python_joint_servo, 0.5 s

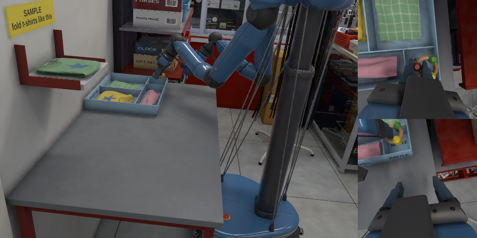R joints 4 -15 142 7 -96 -11, 414 -214 924, 52 9 -85, 17 -99 0, 79. L joints -39 27 87 -15 -91 30, 575 -109 905, 47 -4 -88, -10 -100 0, 23. Torso joints 646. Base. Camera 78 1465 1443, 20 -88 -43, -97 -25 7
right.servo_j([0.078, -0.257, 2.482, 0.127, -1.679, -0.195])
right.gripper.move(0.079)
left.servo_j([-0.679, 0.474, 1.526, -0.264, -1.586, 0.523])
left.gripper.move(0.023)
torso.move(0.646)
base.move(0.000, 0.000, 0.000)

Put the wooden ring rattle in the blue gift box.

left.servo_j([-0.674, 0.461, 1.451, -0.262, -1.499, 0.541])
left.gripper.move(0.000)
